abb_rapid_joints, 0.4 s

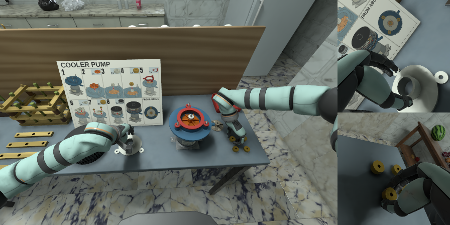R joints 86 54 -101 85 -118 115 -28, 447 -303 16, 0 0 -100, -81 -58 0, 17, tips 13 25 104, 20 54 105, 6 55 104. L joints 38 49 -44 127 57 -100 88, 442 150 47, 0 0 -100, -99 17 0, 51, tips 13 -8 105, 20 -71 105, 5 -71 105. Torso joints 230. Base. Head -2 41. Camera 151 -4 551, 65 -3 -76, -4 -100 1
T_ROB_R: MoveAbsJ [85.6,54.4,-101.4,85.2,-117.5,115.2,-28.0], vmax, fine, tool0;
T_ROB_R: g_MoveTo 17.4;
T_ROB_R: Set_thumb [12.6,24.7,103.7];
T_ROB_R: Set_index [20.0,54.2,104.7];
T_ROB_R: Set_middle [5.6,55.2,104.3];
T_ROB_L: MoveAbsJ [37.7,49.0,-43.7,127.3,56.9,-100.0,88.0], vmax, fine, tool0;
T_ROB_L: g_MoveTo 50.7;
T_ROB_L: Set_thumb [12.6,-7.6,104.7];
T_ROB_L: Set_index [19.9,-70.9,105.4];
T_ROB_L: Set_middle [4.8,-71.0,105.3];
Set_torso [230.2];
Set_base [0.0,0.0,0.0];
Set_head [-2.3,41.1];

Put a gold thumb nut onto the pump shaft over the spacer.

T_ROB_R: MoveAbsJ [99.9,57.0,-108.8,103.7,-126.7,114.6,-43.2], vmax, fine, tool0;
T_ROB_R: g_MoveTo 2.0;
T_ROB_R: Set_thumb [14.4,40.2,99.2];
T_ROB_R: Set_index [19.1,45.0,102.7];
T_ROB_R: Set_middle [5.3,47.6,101.8];
T_ROB_L: g_MoveTo 50.5;
T_ROB_L: Set_thumb [12.4,-7.4,104.6];
T_ROB_L: Set_index [19.8,-71.1,105.4];
T_ROB_L: Set_middle [4.8,-71.2,105.4];
Set_base [0.0,-0.1,0.0];
